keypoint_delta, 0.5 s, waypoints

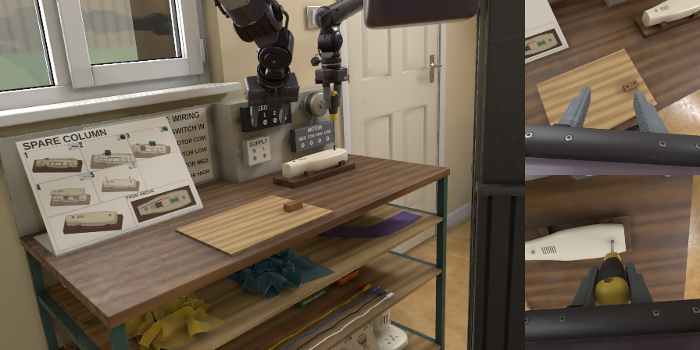R 225 198 1609, -1 100 1, 80 0 59, 33. L 1 155 1080, -12 75 65, 98 0 18, 55. Base. Camera 1182, -2 26 97, 100 8 0

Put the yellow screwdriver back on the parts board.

R501506500523500521474501478 L500500501500500500500500500 B500500500
